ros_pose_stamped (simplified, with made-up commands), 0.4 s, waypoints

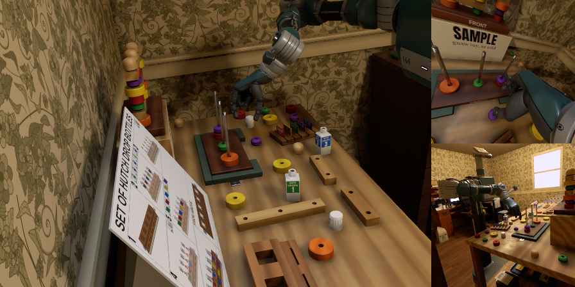R 509 -153 98, 16 21 -97, 83 -56 2, 30, tips 16 15 125, 15 77 125, 6 44 71, -10 41 61, -22 39 56. Base. Camera 712 919 572, -9 -89 -45, -98 15 -10
pose: {position: {x: 0.5090, y: -0.1533, z: 0.0983}, orientation: {x: -0.875, y: -0.466, z: -0.121, w: 0.054}}
gripper: {position: 0.0301}
thumb: {thumb_x: 0.0156, thumb_y: 0.0154, thumb_z: 0.1246}
index: {index_x: 0.0152, index_y: 0.0771, index_z: 0.1255}
middle: {middle_x: 0.0061, middle_y: 0.0438, middle_z: 0.0708}
ring: {ring_x: -0.0098, ring_y: 0.0410, ring_z: 0.0611}
little: {little_x: -0.0219, little_y: 0.0392, little_z: 0.0560}
base: {forward: 0.0000, left: 0.0000, turn_left: 0.000}

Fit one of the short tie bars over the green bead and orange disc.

pose: {position: {x: 0.4995, y: -0.1427, z: 0.1017}, orientation: {x: -0.874, y: -0.470, z: -0.111, w: 0.053}}
thumb: {thumb_x: 0.0156, thumb_y: 0.0156, thumb_z: 0.1246}
index: {index_x: 0.0152, index_y: 0.0776, index_z: 0.1254}
middle: {middle_x: 0.0059, middle_y: 0.0439, middle_z: 0.0733}
ring: {ring_x: -0.0097, ring_y: 0.0403, ring_z: 0.0654}
little: {little_x: -0.0213, little_y: 0.0391, little_z: 0.0593}
